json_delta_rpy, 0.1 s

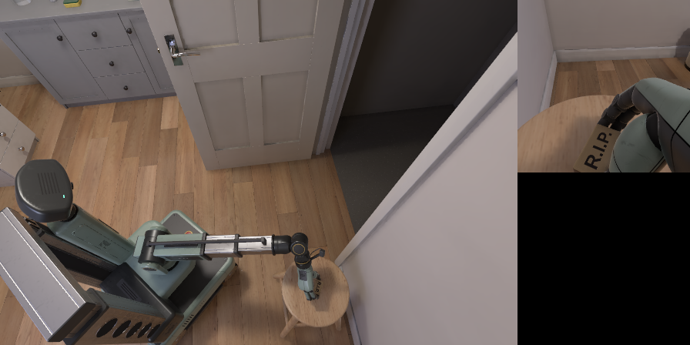R 367 -650 497, 22 -45 -86, -93 -36 -4, 52, tips 15 13 125, 23 81 125, 7 80 125, -10 43 56. Camera 100 -618 1764, 38 35 -86, 63 -78 -4

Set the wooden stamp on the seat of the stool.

{"arm": {"position": {"x": 0.1, "y": -0.3, "z": -7.3}, "grip": 0.39}}
